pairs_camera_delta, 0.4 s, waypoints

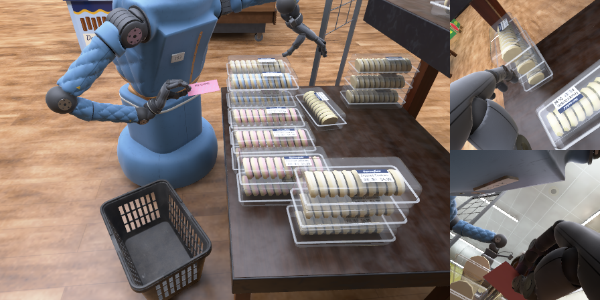R -150 -246 1173, 98 -8 19, 6 -77 -64, 0, tips 19 39 123, 24 53 121, 6 51 120, -14 68 121. L 319 -378 1180, -5 77 63, -99 6 -14, 96, tips 18 36 108, 32 -130 106, 6 -131 108, -21 -131 104. Camera 1144, 0 -78 -62

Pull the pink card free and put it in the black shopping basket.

R: position x=-43 y=+79 z=-40 rotation rx=+3.2 ry=+1.6 rz=+13.3 thumb thumb_x=+1 thumb_y=+11 thumb_z=-4 index index_x=-1 index_y=-7 index_z=-4 middle middle_x=+0 middle_y=-5 middle_z=-3 ring ring_x=+0 ring_y=-1 ring_z=+0 | L: position x=+49 y=+11 z=-22 rotation rx=-1.8 ry=-1.7 rz=-2.3 thumb thumb_x=-1 thumb_y=+1 thumb_z=-1 index index_x=+0 index_y=+0 index_z=+1 middle middle_x=+0 middle_y=+0 middle_z=+0 ring ring_x=+0 ring_y=+0 ring_z=+0
